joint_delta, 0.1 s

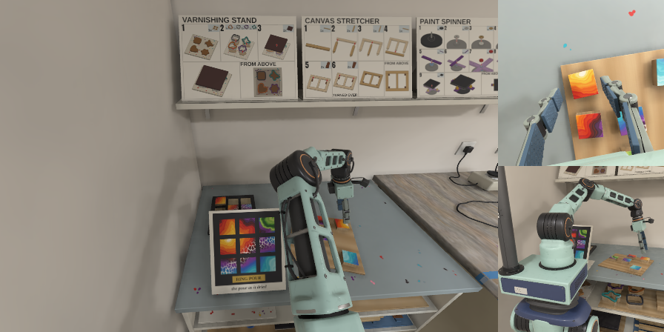R joints -2 65 -56 69 39 61 55, 576 -343 971, -6 -27 -96, -98 21 0, 68. Torso joints 426. Base. Camera 10 126 1585, 85 -8 -52, -9 -100 0

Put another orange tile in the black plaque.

R506505501495501499505500 B500500500
